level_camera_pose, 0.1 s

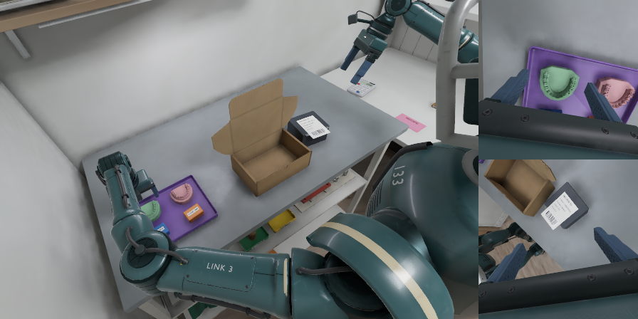R 333 439 757, -42 90 -11, 4 15 99, 110. L -359 650 431, -9 98 15, 84 0 54, 91. Base. Camera 717, -5 74 67, 100 7 0
R583610439458590489504515599110 L410663358491598515584500554091 B500500500

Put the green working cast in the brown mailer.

L411663358
